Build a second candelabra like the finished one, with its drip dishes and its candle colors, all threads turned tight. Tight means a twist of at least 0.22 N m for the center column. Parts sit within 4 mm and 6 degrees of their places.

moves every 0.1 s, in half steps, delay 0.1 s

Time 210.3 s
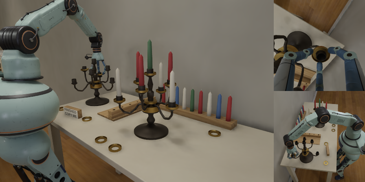C516 R429568630502600499572500569047t500472646i530518646m473516646e403461560

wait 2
R500502497
R500506497
R502510499498500501500
R500498500
R500492500500500500500
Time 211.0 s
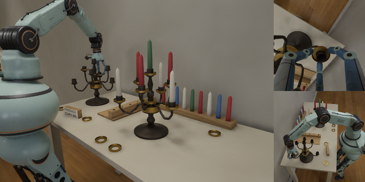C516 R429569630501600498572500569047t500472646i530518646m473517646e403462560

hold
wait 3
R500500497
R500502497
R502504499
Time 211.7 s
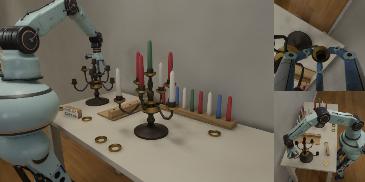C516 R429568630501600498572500569047t500472646i530518646m473517646e403461560

hold
R499504498
hold
hold
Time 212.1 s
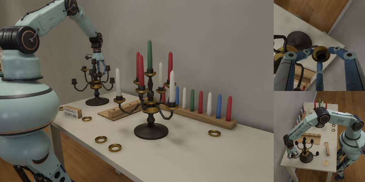C516 R429568630501600499572500569047t500472646i530518646m473517646e403461560

R502502499
hold
R500502497
R499502498
hold
R500504497
hold
